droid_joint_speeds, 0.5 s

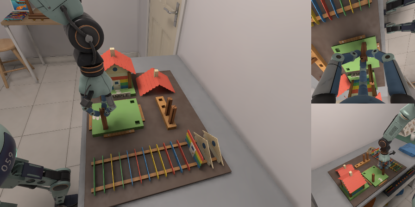R joints -9 17 126 -8 29 -121, 366 48 923, 1 -4 -100, -72 69 -4, 16, tips 0 -15 147, 14 8 146, -15 8 146. Torso joints 283. Base. Camera 409 -334 1320, 25 67 -70, 96 -27 8

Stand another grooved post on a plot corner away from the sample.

[0.00, 0.04, 0.02, -0.01, -0.06, 0.01, 0.99, 0.000, 0.000, 0.000, 0.004, 0.002, 0.002, -0.004, 0.003, 0.003, 0.000, 0.000, 0.000, 0.000]
